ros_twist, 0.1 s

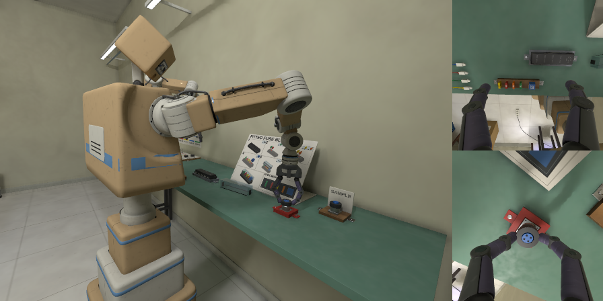R 429 -379 850, 0 1 -100, 47 -88 0, 34, tips 0 -25 146, 0 25 146. L 454 280 1027, 0 0 -100, 0 -100 0, 126, tips 0 75 146, 0 -74 147. Base. Camera -264 -746 1168, 69 71 -17, 72 -69 2

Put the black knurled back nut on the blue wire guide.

right_twist: {linear: {x: -0.002, y: 0.013, z: -0.008}, angular: {x: 0.01, y: 0.01, z: -2.18}}
right_gripper: {position: 0.019}
right_thumb: {thumb_x: 0.000, thumb_y: 0.000, thumb_z: 0.000}
right_index: {index_x: 0.000, index_y: 0.000, index_z: 0.000}
left_twist: {linear: {x: 0.000, y: 0.000, z: 0.000}, angular: {x: 0.00, y: 0.00, z: 0.00}}
left_gripper: {position: 0.126}
left_thumb: {thumb_x: 0.000, thumb_y: 0.000, thumb_z: 0.000}
left_index: {index_x: 0.000, index_y: 0.000, index_z: 0.000}
cmd_vel: {linear: {x: 0.000, y: 0.000}, angular: {z: 0.00}}
